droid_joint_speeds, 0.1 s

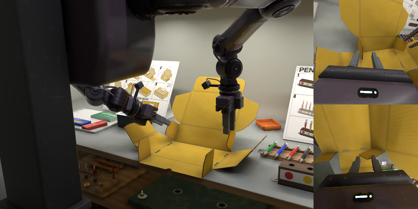R joints 89 20 -118 75 -62 5 57, 539 -124 899, 2 0 -100, 100 0 2, 34. L joints 57 55 -114 107 24 -28 84, 504 122 896, 74 -39 -54, -33 -92 22, 36. Torso joints 829. Base. Camera -455 -544 1264, 79 57 -25, 58 -82 -5

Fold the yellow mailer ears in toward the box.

[0.00, -0.01, 0.00, -0.02, 0.00, 0.01, -0.01, 0.69, -0.62, -0.04, -0.28, 0.52, 1.75, -0.52, -1.09, 0.67, 0.000, 0.000, 0.000, 0.00]
